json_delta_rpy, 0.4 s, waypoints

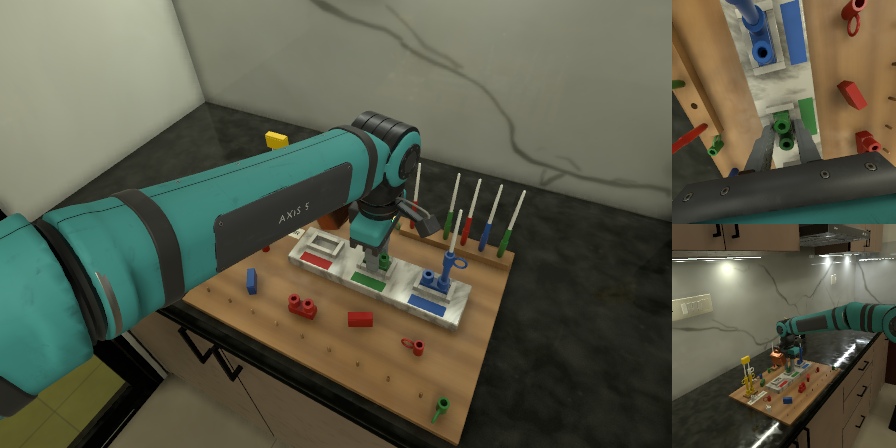R 703 -329 62, 0 1 -100, -96 27 0, 29. Camera 286 -381 587, 66 19 -72, 22 -97 -6

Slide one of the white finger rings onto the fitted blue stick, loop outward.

{"arm": {"position": {"x": 20.4, "y": 4.0, "z": 63.9}, "rotation": {"roll": 0.9, "pitch": -0.7, "yaw": -1.3}}}
